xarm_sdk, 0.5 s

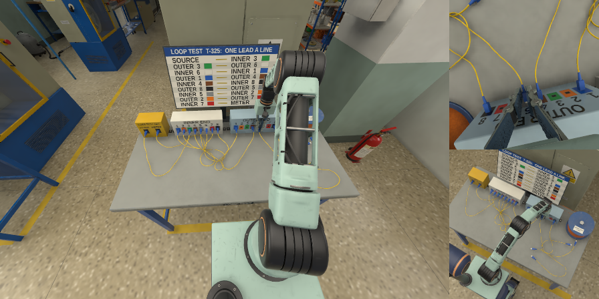R 631 -111 73, 1 0 -100, -2 100 0, 12. Base. Camera -7 131 701, 61 -3 -79, -5 -100 0
arm.set_servo_cartesian([631.5, -110.9, 73.5, 179.9, 0.6, -178.9])
arm.set_gripper_position(72)
base.move(0.0, 0.0, 0.0)

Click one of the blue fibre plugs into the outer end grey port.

arm.set_servo_cartesian([639.4, -111.0, 72.4, 180.1, 1.5, -179.0])
arm.set_gripper_position(0)
